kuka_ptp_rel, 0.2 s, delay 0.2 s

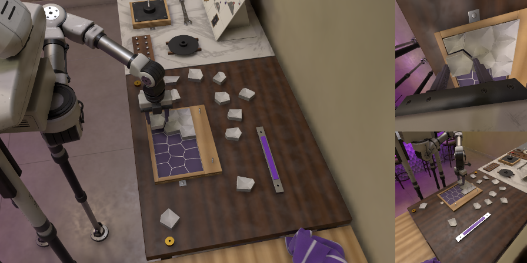R joints -103 108 94 139 81 74 -130, 507 177 60, 0 0 -100, 99 11 0, 54. Torso joints 638. Base. Camera 574 -752 1154, 5 62 -78, 100 -8 0

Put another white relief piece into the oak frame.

PTP_REL {A1 0.28, A2 -0.23, A3 0.67, A4 0.15, A5 0.71, A6 -0.29, A7 -0.01}
GRIP(44.3)
